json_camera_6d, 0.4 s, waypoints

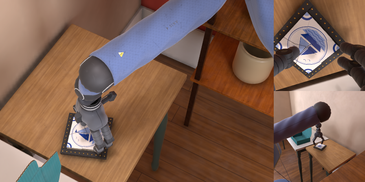R -135 127 1384, -6 53 84, 59 70 -40, 73, tips 0 -49 177, 15 47 178, -15 47 179. Base. Camera 1311, 2 -54 -84
{"arm": {"position": [-0.135, 0.127, 1.384], "rotation": [0.808, -0.472, 0.353, 0.587, 0.702, -0.404], "gripper": 0.073, "thumb": [0.000, -0.049, 0.177], "index": [0.015, 0.047, 0.178], "middle": [-0.015, 0.047, 0.179]}, "base": [0.000, 0.000, 0.000]}

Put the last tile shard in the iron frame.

{"arm": {"position": [-0.136, 0.070, 1.345], "rotation": [0.781, -0.400, 0.479, 0.554, 0.798, -0.237], "gripper": 0.090, "thumb": [0.000, -0.057, 0.177], "index": [0.015, 0.056, 0.178], "middle": [-0.015, 0.056, 0.178]}, "base": [0.000, 0.000, 0.000]}
